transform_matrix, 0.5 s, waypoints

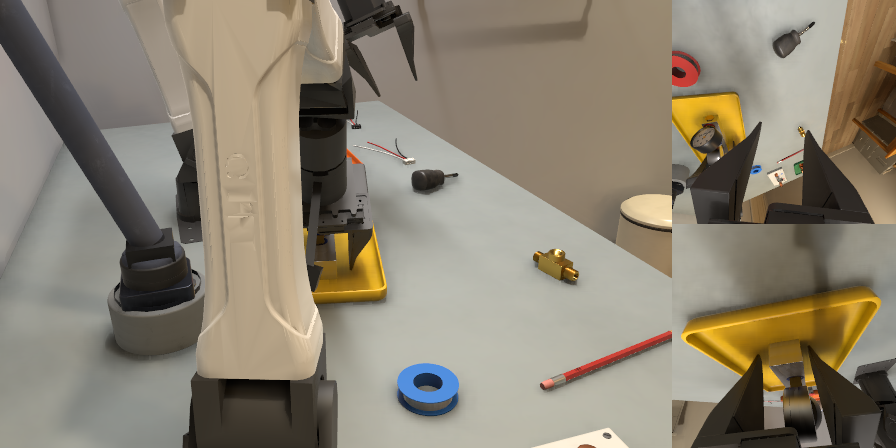R 188 49 18, 12 49 -86, -97 23 -1, 56. L 345 234 184, 28 -32 -91, 87 -32 38, 52. Camera 39 -570 351, 23 88 -41, 96 -27 -4
right matrix: -0.192 -0.974 0.120 0.188 -0.842 0.227 0.490 0.049 -0.504 -0.007 -0.864 0.018; gripper: 0.056
left matrix: 0.412 0.869 0.275 0.345 0.891 -0.321 -0.322 0.234 -0.192 0.378 -0.906 0.184; gripper: 0.052

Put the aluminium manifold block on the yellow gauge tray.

right matrix: -0.193 -0.974 0.115 0.180 -0.844 0.225 0.487 0.023 -0.500 -0.002 -0.866 0.075
